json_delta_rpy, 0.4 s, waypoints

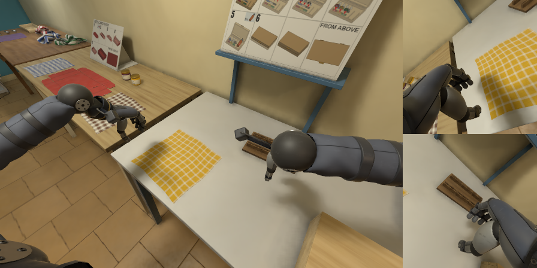R 469 -103 133, 0 -1 -100, 95 -31 0, 50, tips 15 14 125, 21 79 126, 4 79 126, -13 80 122, -27 82 110. L 499 366 134, 0 -1 -100, -95 32 0, 48, tips 15 -15 124, 21 -78 125, 4 -78 125, -12 -79 122, -28 -81 109. Base. Head 15 44. Camera 129 22 563, 70 18 -69, 26 -97 0

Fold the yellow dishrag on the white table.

{"right": {"position": {"x": 7.3, "y": 142.0, "z": -15.2}, "rotation": {"roll": 0.4, "pitch": 0.2, "yaw": -0.2}, "grip": 0.53, "thumb": {"thumb_x": 0.1, "thumb_y": -0.2, "thumb_z": 0.0}, "index": {"index_x": 0.0, "index_y": 0.2, "index_z": 0.0}, "middle": {"middle_x": 0.0, "middle_y": 0.1, "middle_z": 0.0}, "ring": {"ring_x": 0.0, "ring_y": 0.2, "ring_z": 0.0}, "little": {"little_x": 0.1, "little_y": 0.0, "little_z": 0.0}}, "left": {"position": {"x": 64.3, "y": -28.5, "z": -30.4}, "rotation": {"roll": 0.2, "pitch": -0.4, "yaw": -13.0}, "thumb": {"thumb_x": -0.2, "thumb_y": 0.4, "thumb_z": 0.2}, "middle": {"middle_x": -0.6, "middle_y": -0.3, "middle_z": -0.2}, "ring": {"ring_x": 0.0, "ring_y": -0.2, "ring_z": 0.0}, "little": {"little_x": -0.1, "little_y": 0.1, "little_z": -0.2}}, "head": {"pan": -0.2, "tilt": 0.0}}
